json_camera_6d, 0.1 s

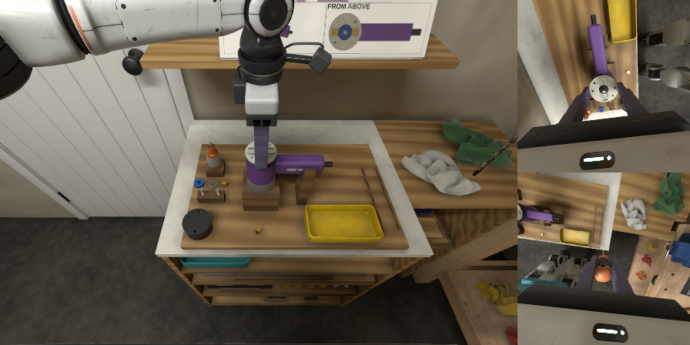R 374 -97 294, 0 62 79, 100 0 0, 33. L 5 -49 494, 0 61 79, -1 79 -61, 67. Base. Head 0 52. Camera 562, 0 -62 -79
{"right": {"position": [0.374, -0.097, 0.294], "rotation": [0.003, -0.789, 0.615, 1.000, 0.002, -0.002], "gripper": 0.033}, "left": {"position": [0.005, -0.049, 0.494], "rotation": [1.000, 0.007, -0.006, -0.009, 0.792, -0.610], "gripper": 0.067}, "base": [0.000, 0.000, 0.000], "head": [0.002, 0.908]}

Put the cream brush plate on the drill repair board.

{"right": {"position": [0.374, -0.097, 0.293], "rotation": [0.003, -0.789, 0.615, 1.000, 0.002, -0.002], "gripper": 0.000}, "left": {"position": [0.002, -0.063, 0.471], "rotation": [1.000, -0.007, 0.004, 0.008, 0.792, -0.610], "gripper": 0.057}, "base": [0.000, 0.000, 0.000], "head": [0.002, 0.905]}
